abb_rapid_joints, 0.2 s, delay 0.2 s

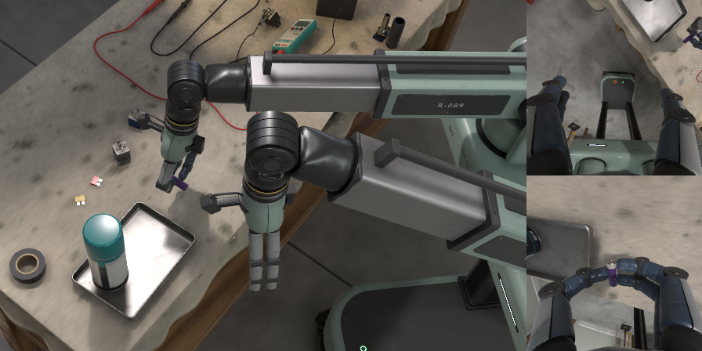R joints 5 90 196 9 -85 116, 688 -182 62, 10 15 -98, -50 -85 -18, 8, tips 0 -15 129, 12 11 130, -12 10 131. L joints -10 115 181 0 -115 100, 589 79 307, 0 0 -100, 0 -100 0, 126, tips 0 75 145, 12 -74 147, -12 -74 147. Torso joints 692. Camera 743 590 1305, -15 -52 -84, -99 14 9
T_ROB_R: MoveAbsJ [4.6,90.1,195.6,9.1,-85.1,115.9], vmax, fine, tool0;
T_ROB_R: g_MoveTo 8.2;
T_ROB_R: Set_thumb [0.0,-15.2,129.5];
T_ROB_R: Set_index [11.5,10.6,130.4];
T_ROB_R: Set_middle [-11.5,9.7,130.9];
T_ROB_L: MoveAbsJ [-9.5,114.6,181.4,0.0,-114.6,99.5], vmax, fine, tool0;
T_ROB_L: g_MoveTo 126.1;
T_ROB_L: Set_thumb [0.0,75.2,145.4];
T_ROB_L: Set_index [11.5,-74.1,146.5];
T_ROB_L: Set_middle [-11.5,-74.1,146.5];
Set_torso [691.9];

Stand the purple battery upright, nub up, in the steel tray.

T_ROB_R: MoveAbsJ [1.9,89.5,125.3,12.5,-61.4,97.8], vmax, fine, tool0;
T_ROB_R: g_MoveTo 0.0;
T_ROB_R: Set_thumb [0.0,-10.5,127.5];
T_ROB_R: Set_index [11.5,6.9,128.6];
T_ROB_R: Set_middle [-11.5,5.8,128.9];
